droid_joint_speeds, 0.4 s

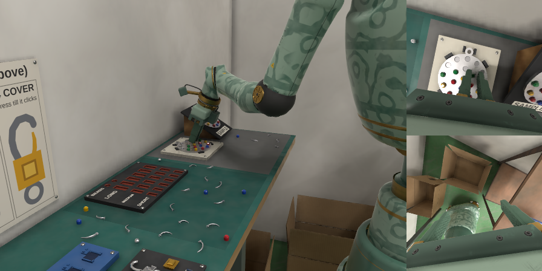R joints 32 -10 15 90 96 155 97, 479 -267 153, 0 0 -100, 0 -100 0, 110. L joints 15 13 8 82 24 -95 74, 460 433 33, 22 31 -93, 81 -58 0, 13. Torso joints 420. Base. Camera -585 639 392, 93 -21 -31, -22 -97 -1

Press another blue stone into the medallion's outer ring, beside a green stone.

[0.00, 0.00, 0.00, -0.01, 0.01, -0.01, 0.01, 0.00, 0.01, -0.26, -0.12, 0.27, -0.11, -0.35, 0.26, 0.88, 0.001, 0.000, 0.000, 0.000]
